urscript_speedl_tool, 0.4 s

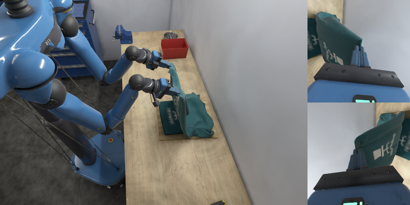R 135 677 550, 87 48 15, -47 88 -9, 4. L 100 677 750, 87 48 15, 47 -88 8, 3. Base. Camera 1991, 2 81 58, 100 -3 0

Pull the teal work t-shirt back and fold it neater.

speedl(in_tool([-0.001, 0.054, -0.018, 0.02, 0.02, 0.00]), a=5) # right
rq_move(255) # right
speedl(in_tool([0.000, -0.051, -0.017, 0.00, 0.00, 0.00]), a=5) # left
rq_move(255) # left
set_base([0.000, 0.000, 0.000])
